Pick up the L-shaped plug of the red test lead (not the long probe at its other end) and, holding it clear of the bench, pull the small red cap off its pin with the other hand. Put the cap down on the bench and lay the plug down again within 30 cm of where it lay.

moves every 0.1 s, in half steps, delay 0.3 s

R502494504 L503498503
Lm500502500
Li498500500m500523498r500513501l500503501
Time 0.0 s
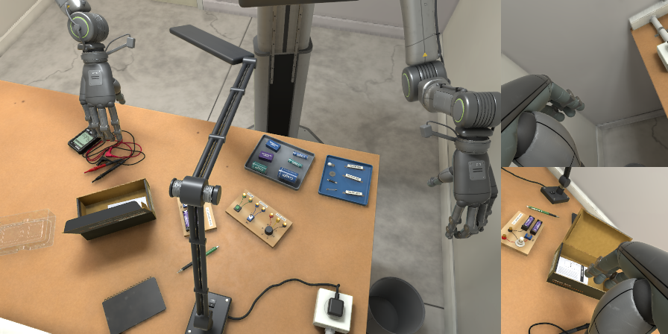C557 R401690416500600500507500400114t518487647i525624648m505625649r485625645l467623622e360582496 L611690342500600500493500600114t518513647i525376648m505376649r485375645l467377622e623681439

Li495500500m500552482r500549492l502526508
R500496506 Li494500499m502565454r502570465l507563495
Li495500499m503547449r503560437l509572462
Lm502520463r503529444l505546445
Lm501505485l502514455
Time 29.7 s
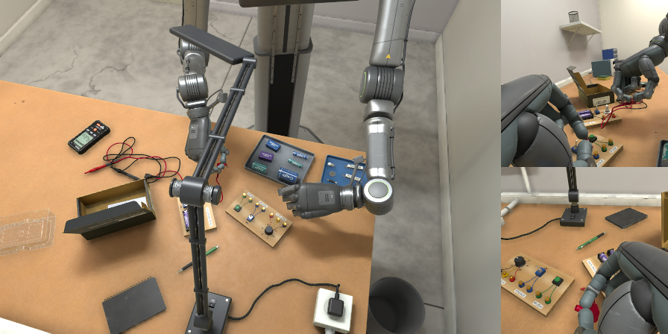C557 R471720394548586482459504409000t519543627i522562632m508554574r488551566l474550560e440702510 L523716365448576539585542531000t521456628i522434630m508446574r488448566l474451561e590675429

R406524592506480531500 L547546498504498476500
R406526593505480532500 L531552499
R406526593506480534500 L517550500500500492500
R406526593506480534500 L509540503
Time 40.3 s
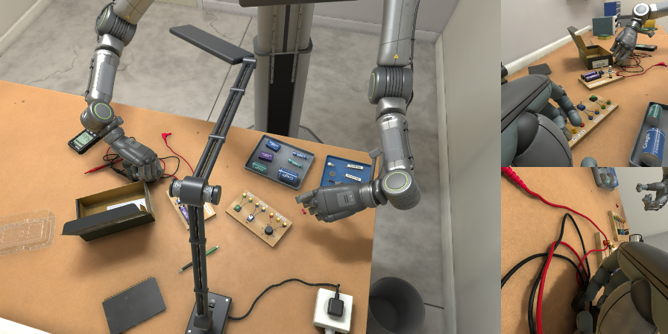C557 R411739389496585448599496486005t519540626i521573630m508551589r488548579l474547571e388673498 L538715364468585543592518534027t519476628i519413630m508448588r488452578l474453571e594675429

Rt502507499i501493496m500500497r500500497l501500497
Rt503512496i502489493m500500496r500500496 L501498501
Ri502489494m500500496
Rt503510497i502490495m500500496r500500496l501501497
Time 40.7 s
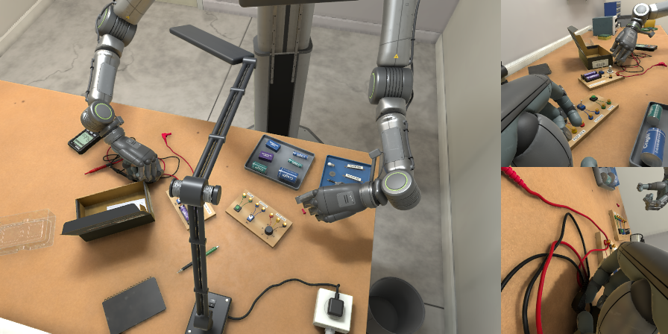C557 R411739389496585448599496486003t519540626i522571630m508551587r488548578l475547571e388673498 L538715364468585543592518534027t519476628i519413630m508448588r488452578l474453571e594675428

Rm500500496
Rt503509497m500500496r500500497l501501497
R500504503t503510497i502491496m500500496r500501497l500500497
Rm500500496r500501497
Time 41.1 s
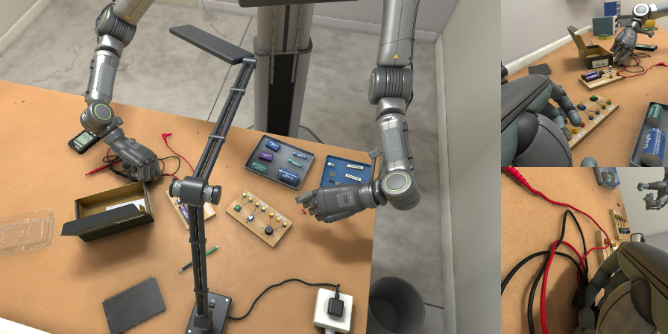C557 R411739389496585448599497486000t519544625i522567628m508552582r489548573l475547566e388673498 L538715364468585543592518534027t519476628i519413630m508448588r488452578l474453571e594675428

Rm500500496r499501497l500500497
hold
Ri501490495m500501498r499501498l500501498
hold
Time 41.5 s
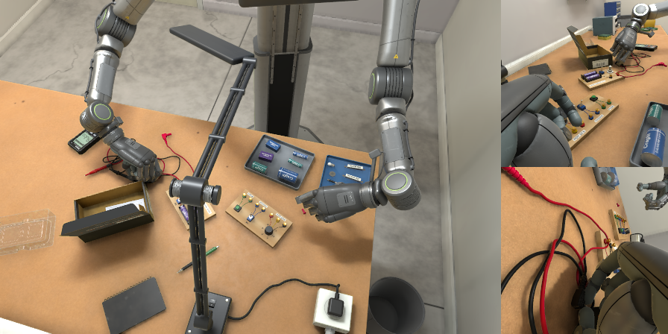C557 R411739389496585448599496486000t519544626i523567629m508552577r489548570l475548563e388672498 L538715364468585543592518534027t519476628i519413630m508448588r488452578l474453571e594675429

hold
R502496510m500501499r500502499l500501499
R500488514
R496482524
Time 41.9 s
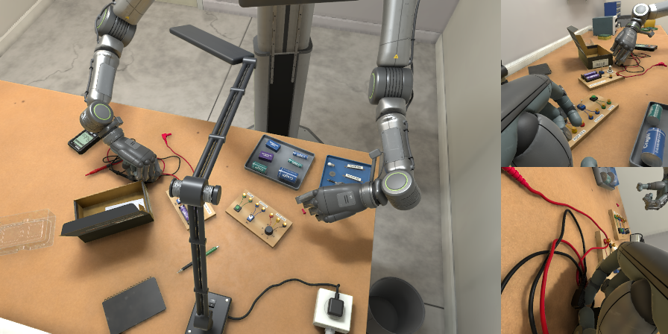C557 R411739389496585448599496486000t519544626i523567629m508553575r488549568l474549561e388672498 L538715364468585543592518534027t519476628i519413630m508448588r488452578l474453571e594675429

R489476531t503510496i501489494r500501499
R481470540
R474466544t501509496i501492496
R473468543i501494499
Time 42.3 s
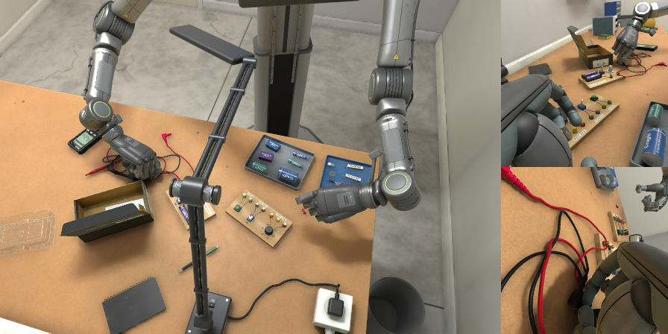C557 R410737392496586448599496486000t521546626i523565628m508553574r488551567l474549561e386670501 L538716363468585543592518534027t519476628i519413630m508448588r488452578l474453571e594675429

R475474540t501507497i501494498m500500501
R485482527t499499502i499501503m499499514r500497512l501497510
R492490514t500502502i500500502
Rt500502500i500499500m500499510r500498509l501498508
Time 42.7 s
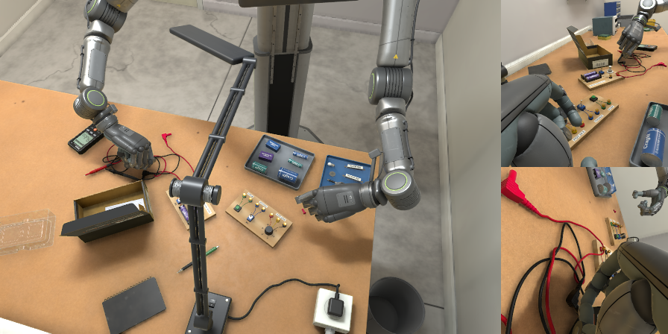C557 R405732399496586448599496486000t521548626i523561627m508553574r488551567l474549561e380662507 L538715364468585543592518534027t519476628i519413630m508448588r488452578l474453571e594675429

Rt501508496i501492496m500500499r500500499l500501499
Ri501492495m500500496l501501497
Rt501503499i501496499m500500497
R506498497503502500500t500501499i500499499
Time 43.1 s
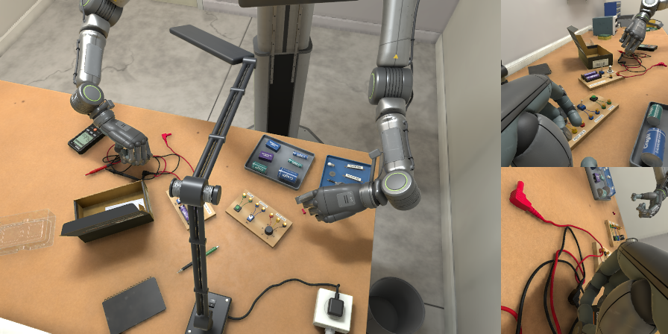C557 R404731400496585448599496486000t521549627i523562629m508551586r488548577l475547570e379660508 L538715364468585543592518534027t519476628i519413630m508448588r488452578l474453571e594675429

R514502488508502500500t500495500i499506500m500500502r500500501l501500502
R521504478513504501500t500490500i499512500m500500503r500500502l500500502
R523506473516506501500t500489501i498512501r500500502
R522506471518506501500t500493501i499508501m500500503r500500503l500500502
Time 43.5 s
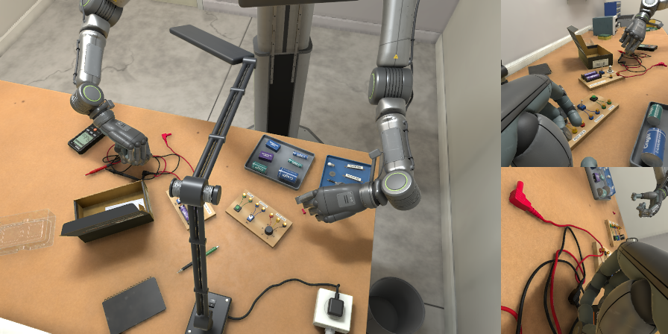C557 R405731399496586450599496485000t520547627i522563629m508552584r488548575l475547567e379661507 L538715364468585543592518534027t519476628i519413630m508448588r488452578l474453571e594675429

R521510476517506500500t500497500
R517514480513504501500l500499502
R510520487
R505522491503502500500
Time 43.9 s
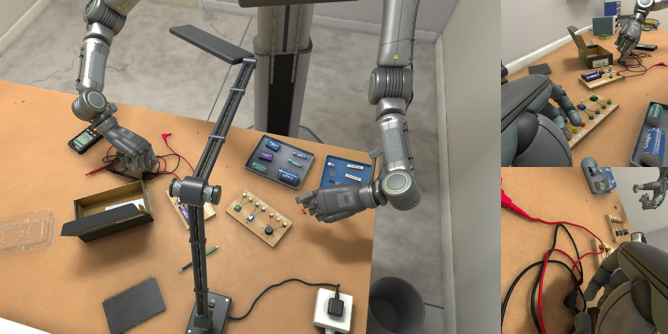C557 R408733395495591458598498482008t520537628i521575630m508552588r488548578l475547570e383666500 L538715364468585543592518534027t519476628i519413630m508448588r488452578l474453571e594675429

R503524494
R501522496
R501518499
R500512500
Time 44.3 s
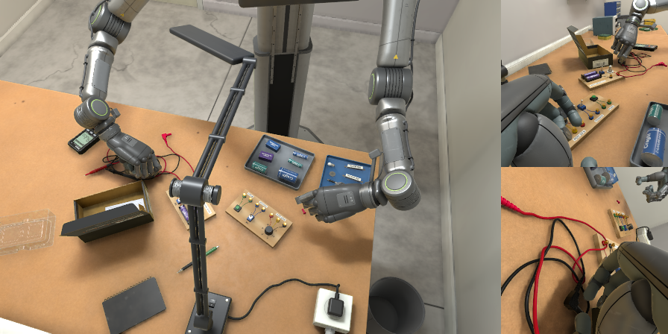C557 R409738393494592461598498481008t520537628i521575630m508552588r488548579l475546571e386670497 L538715364468585543592518534027t519476628i519413630m508448588r488452578l474453571e594675429

Rt500501500
hold
Ri500499500
Rt501505498i501495498m500500498r500500498l500501498
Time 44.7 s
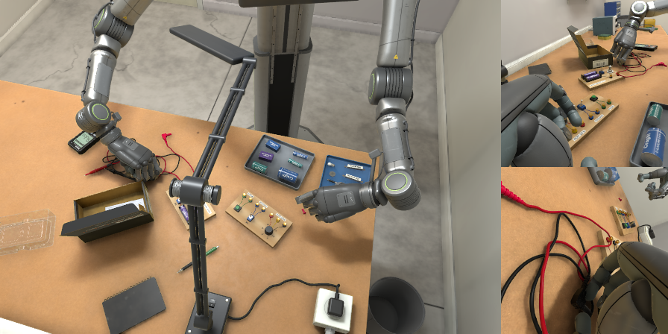C557 R409739392494592461598498480008t520537628i521575629m508552588r488548579l475546571e387671496 L538715364468585543592518534027t519476628i519413630m508448588r488452578l474453571e594675429

Rt502511496i502490496m500500496r500500496l501500497
R501502501t502516493i503485493l501500497
Rm500500496r500500496l501501497
Rt501511495i502490495m500500496r500500497l501501497
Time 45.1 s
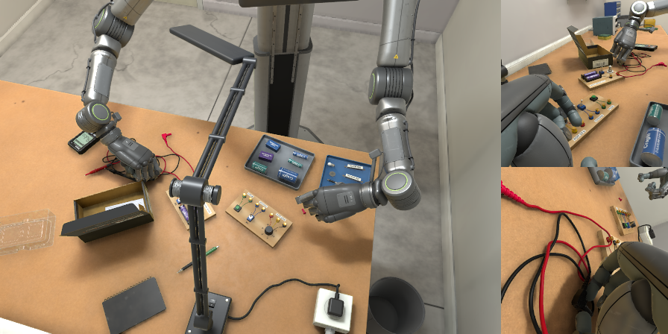C557 R409740392494592461598498480000t521544625i522569627m508552585r488548576l475547569e387671496 L538716364468585543592518534027t519476628i519413630m508448588r488452578l474453571e594675429

Ri501489495m500500496r500500497l501501497
Rt501512495i501488495m500500496r500500497l500500497
Rt501513494m500500496r500501497l500500497
Ri503487494r499501497l500500497
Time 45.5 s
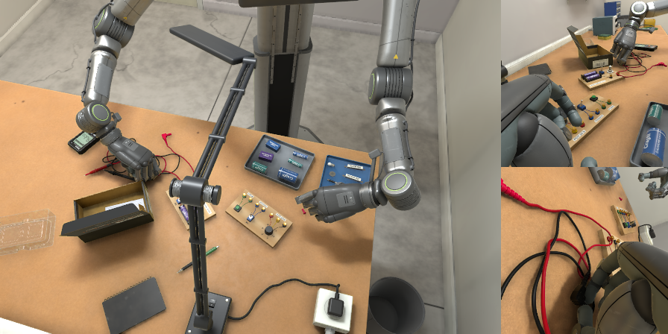C557 R409740392494592461598498480000t522546626i523568627m508552581r489548573l476547566e387671496 L538715364468585543592518534027t519476628i519413630m508448588r488452578l474453571e594675429

Rt502514493i503486493m500501497r499501497
Rr499501497l500501498
hold
Rt501514493m500501499r500502498l500501499
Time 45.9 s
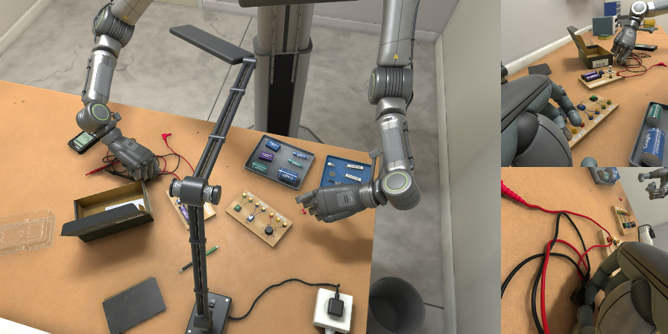C557 R409739392494592461598498480000t522546626i526566628m508552577r488549569l475548562e387671496 L538715364468585543592518534027t519476628i519413630m508448588r488452578l474453571e594675429

hold
hold
hold
hold
R499498507
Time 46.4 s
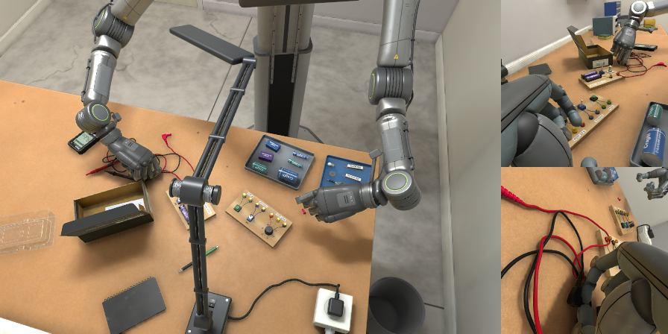C557 R409739392495592461598497480000t521547626i527566628m508553575r488551567l474549561e387671496 L538715364468585543592518534027t519476628i519413630m508448588r488452578l474453571e594675429

R500494508
R500488508
R500484508
R499480513t501515492i498486492l500501500
R496480516t501513493i497488493m500500499
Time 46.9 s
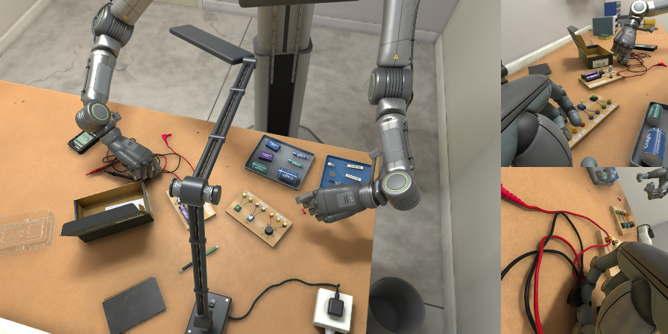C557 R409739392494592461598498480000t522547627i527566628m508553575r488551567l474549561e387671496 L538715364468585543592518534027t519476628i519413630m508448588r488452578l474453571e594675429

R491478524t501508496i498491495r500501499l500501499
R484476531t502505497i501493496
R481476534
R482480533
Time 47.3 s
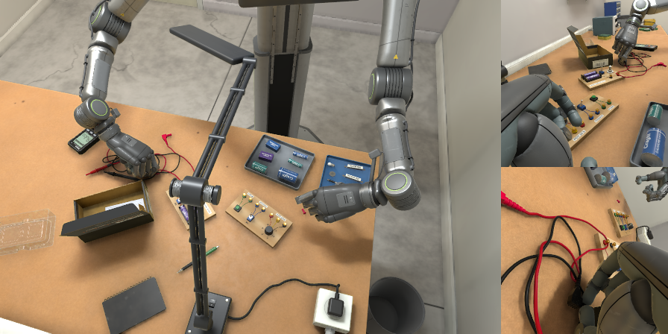C557 R408736395494592461598498480000t520548627i522567629m508553574r488551567l474550561e384668498 L538715364468585543592518534027t519476628i519413630m508448588r488452578l474453571e594675429

R489486523
R495492514
hold
hold
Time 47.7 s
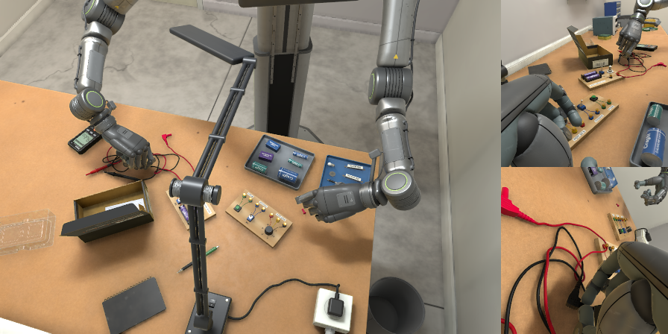C557 R405733400494592461598498480000t520547627i522566629m508553574r488551566l474550560e380663503 L538715364468585543592518534027t519476628i519413630m508448588r488452578l474453571e594675429

hold
hold
hold
hold
hold
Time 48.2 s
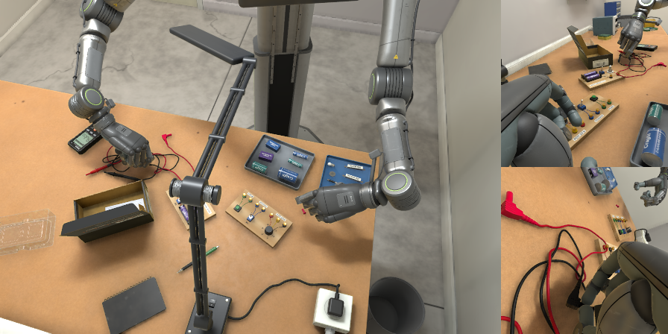C557 R405733400494592461598498480000t520547627i522566629m508553574r488551566l474550560e380662503 L538715364468585543592518534027t519476628i519413630m508448588r488452578l474453571e594675429

hold
R487494507506504500500
R473490513510510498500
R458488521514514497500
R450488524515516495500
R445488525517518494500
R445490525518518495500
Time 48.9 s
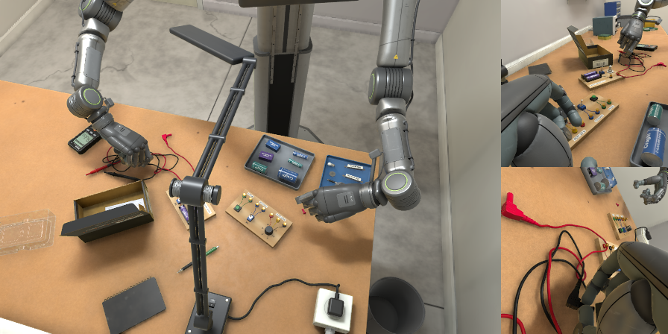C557 R401732402493594466597498476000t520547627i522566629m508553574r488551566l474550560e378659503 L538715364468585543592518534027t519476628i519413630m508448588r488452578l474453571e594675429

R447492524518518495500
R447494524518518495500
R447494524518520495500
R445496525518520495500
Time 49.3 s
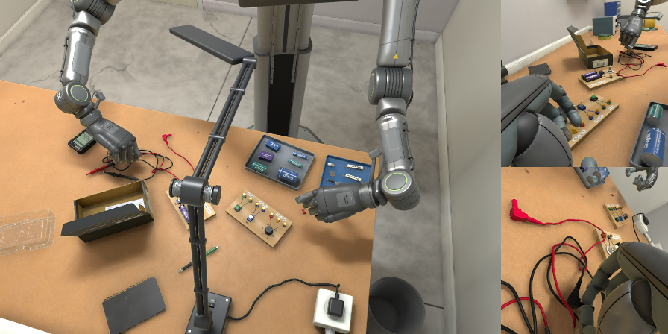C557 R393731405493596474595498468000t520547627i522566629m508553574r488551566l474550560e374653504 L538715364468585543592518534027t519476628i519413630m508448588r488452578l474453571e594675429

R448496522517518497500
R457498519514514497500
R473498513
hold
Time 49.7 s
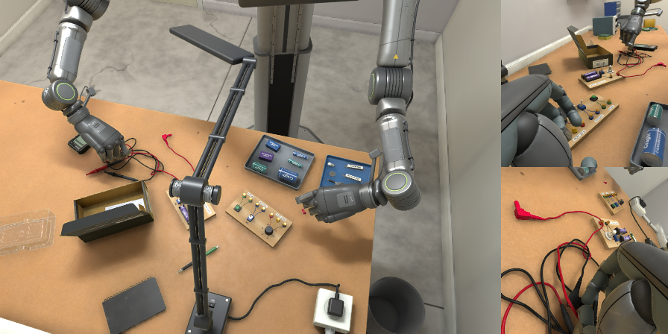C557 R384730409494599485590499457000t520547627i522566629m508553574r488551566l474550560e372649503 L538715364468585543592518534027t519476628i519413630m508448588r488452578l474453571e594675429

R496496504501502501500
R500496503
hold
R503498503500500500500
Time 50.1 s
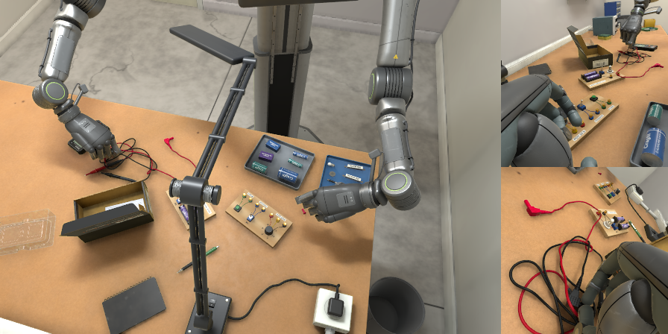C557 R379731411495599491588500453000t520547627i522566629m508553574r488551566l474550560e371648502 L538715364468585543592518534027t519476628i519413630m508448588r488452578l474453571e594675429

hold
R496500502501496499500
R484502502507492496500
R470504502511484494500
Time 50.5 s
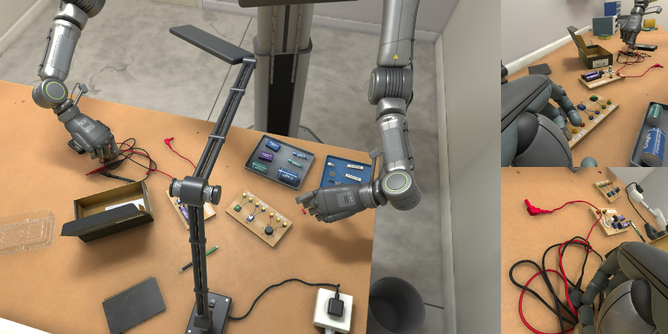C557 R379730412494599491588501453000t520547627i522566629m508553574r488551566l474550560e371648502 L538715364468585543592518534027t519476628i519413630m508448588r488452578l474453571e594675429

R459506502517480491500
R458510504517478491500
R463514504515482493500t501506498l501500501
R473520505510488496500t502508497i502491496
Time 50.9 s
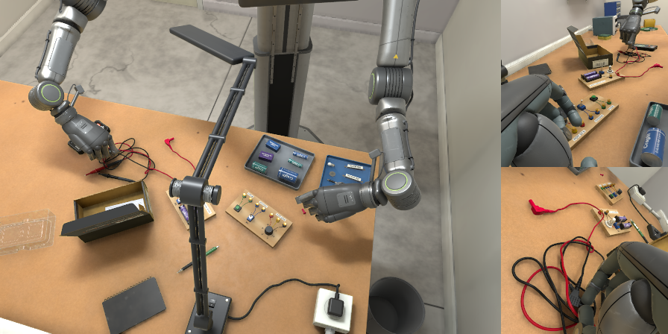C557 R375732412498600496591500459000t520547627i522566629m508553574r488551566l474550560e372650497 L538715364468585542592518534027t519476628i519413630m508448588r488452578l474453571e594675429

R483524506t502507497i502492496
R490524507503496500500t501506497i501493496
R496522504i501492496
R500516503t501507497
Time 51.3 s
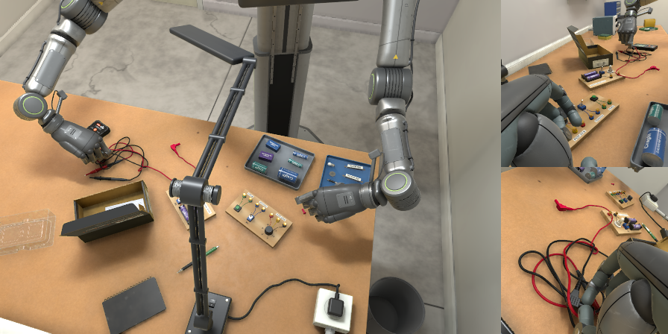C557 R370735412502600502594499467000t521547627i523566630m508553574r488552566l474550560e374653487 L538716364468585543592518534027t519476628i519413630m508448588r488452578l474453571e594675429

hold
R501502501
hold
hold
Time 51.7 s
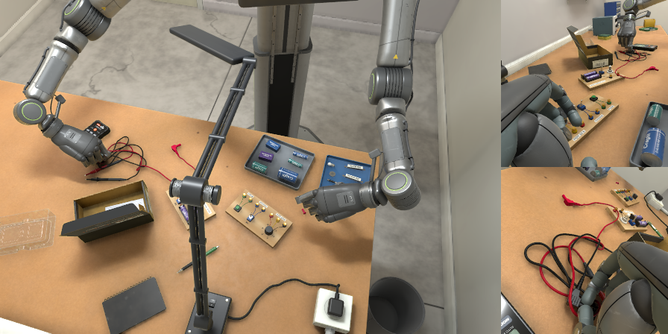C557 R369738413502600503595499467000t521547627i522566630m508553574r488552566l474550560e376656485 L538715364468585543592518534027t519476628i519413630m508448588r488452578l474453571e594675429

hold
hold
hold
hold
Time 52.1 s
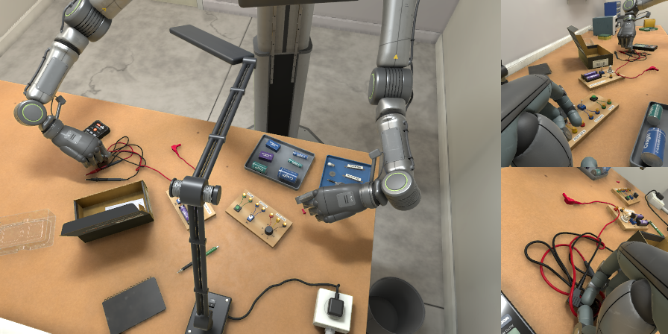C557 R369738413502600503595499467000t521547628i522566630m508553574r488552566l474550560e376656485 L538715364468585543592518534027t519476628i519413630m508448588r488452578l474453571e594675429

Rt501506497i501494497m500500501r500499501
Rt500501498i500499498m500499506r499500504l501498503
Rt500494500i499505500m500501509r500499506l501498505
Rt500492500i499507500m500499511r500498507l501498506
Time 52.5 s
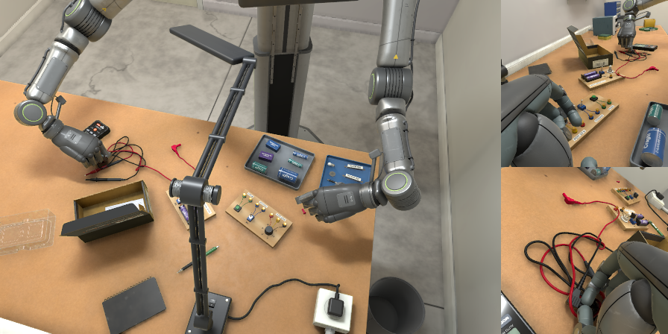C557 R369738413502600503595499467000t521547628i522565630m508553575r488551567l474550561e376656485 L538715364468585543592518534027t519476628i519413630m508448588r488452578l474453571e594675429

Rt500492501i499508501l500499504
Rt500494501i499504501m500499505r500499503
Rr500500502l500500502
Rt500499500i500501500m500500502r500500502l500500502
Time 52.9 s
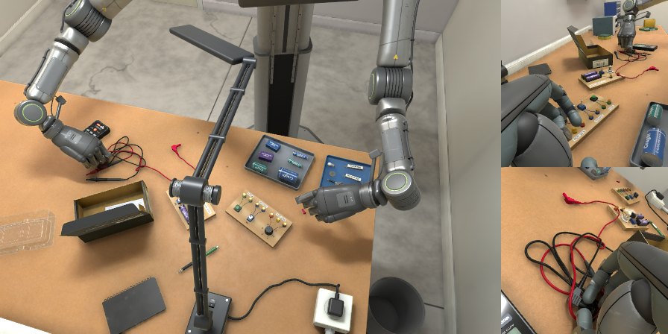C557 R369739413502600503595499467004t521540628i521572629m508552586r488549574l475548567e376656485 L538715364468585543592518534027t519476628i519413630m508448588r488452578l474453571e594675429

Rt500501500r500500502l500500502
Rr500500502l500500502
Rr500499502
Rl501499501
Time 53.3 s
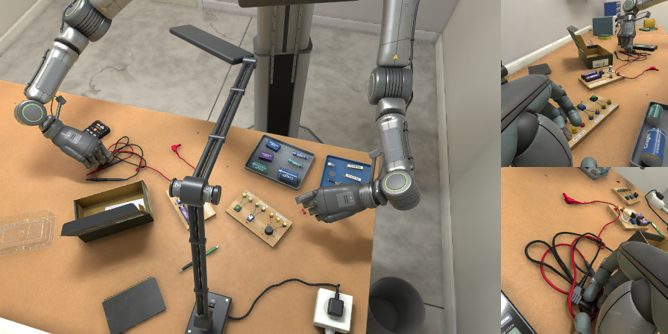C557 R369739413502600503595499467007t521538628i521574630m508552588r488549577l474547569e376656485 L538715364468585543592518534027t519476628i519413630m508448588r488452578l474453571e594675429

R503492503r500499501
R503480503i500499500
R503468503
R503460500500502500500
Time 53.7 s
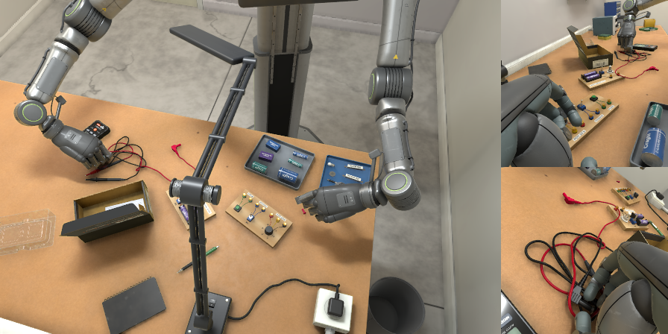C557 R369738413502600503595499467006t521538628i521574630m508552588r488548578l475546571e376656485 L538715364468585543592518534027t519476628i519413630m508448588r488452578l474453571e594675429

R507460498500508500500
R514462494500514500500
R521462487500522500500
R526460481500530500500
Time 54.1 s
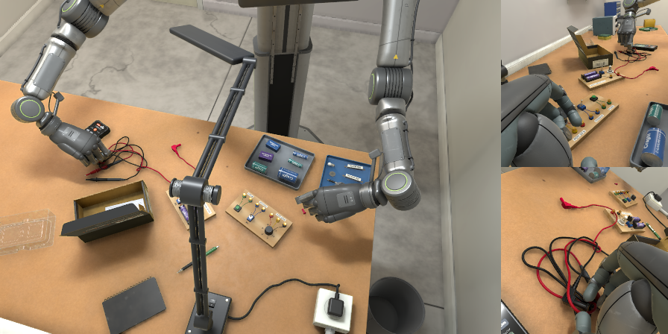C557 R369733412502600503594499466006t521538628i521573630m508552588r488548578l475546571e374652487 L538715364468585543592518534027t519476628i519413630m508448588r488452578l474453571e594675429

R529464481500532500500
R527468484499528499500
R520476488499520499500
hold
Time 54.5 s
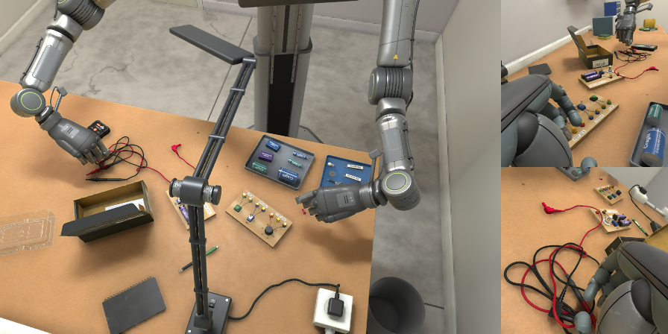C557 R373727409502600504587500451006t521538628i521573630m508552588r488548578l475546571e371648492 L538715364468585543592518534027t519476628i519413630m508448588r488452578l474453571e594675429

hold
hold
R503498503
hold
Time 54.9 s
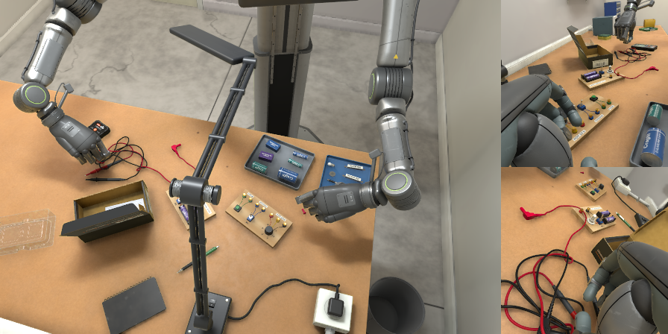C557 R375725408503600503584499445006t521538628i521573630m508552588r488548578l475546571e370646494 L538715364468585543592518534027t519476628i519413630m508448588r488452578l474453571e594675429

Rt500498500i500502500
R501498499499508501500
R501500493499516501500
R501502487500526503500
R502504483500534503500
R505504480500542503500
